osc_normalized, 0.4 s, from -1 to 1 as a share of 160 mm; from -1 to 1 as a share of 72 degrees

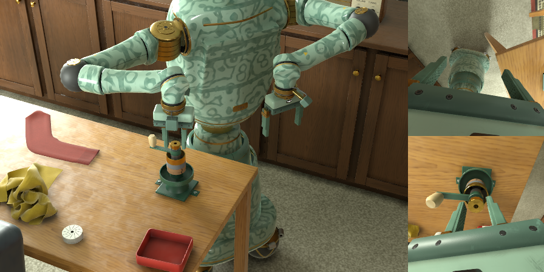R 352 -346 170, 1 0 -100, 59 81 0, 41. L 397 1 139, -1 0 -100, 0 -100 0, 110. Camera 1687 -980 1268, -71 39 -59, 49 87 -1

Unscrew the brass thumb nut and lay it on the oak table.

[-0.004, 0.002, -0.001, 0.005, -0.002, -0.638, 0.26, 0.000, 0.000, 0.000, 0.000, 0.000, 0.000, -1.00]
